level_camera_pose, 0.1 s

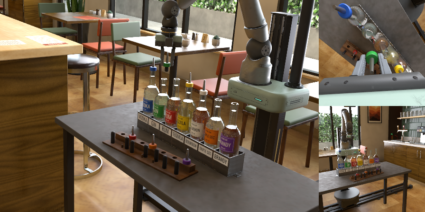R 58 403 1761, 0 100 0, 100 0 2, 29. Base. Camera 749, 2 32 95, 100 -6 0
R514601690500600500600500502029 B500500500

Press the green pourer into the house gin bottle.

R513603700500600500600500501000
